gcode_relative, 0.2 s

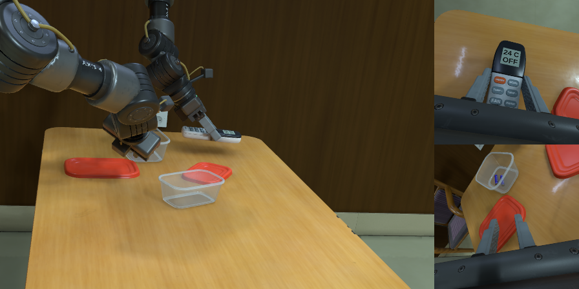R 360 107 83, -31 78 -55, 88 3 -47, 28. L 457 444 54, 63 28 -73, 41 -91 -1, 52. Camera 825 -1073 474, -22 94 -28, 96 26 11

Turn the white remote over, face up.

T1 G91 G1 X0.4 Y20.9 Z-8.1 A0.5 B-9.8 C9.6 S28.1
T2 G91 G1 X2.5 Y13.2 Z-20.6 A0.6 B-1.9 C3.3 S41.8
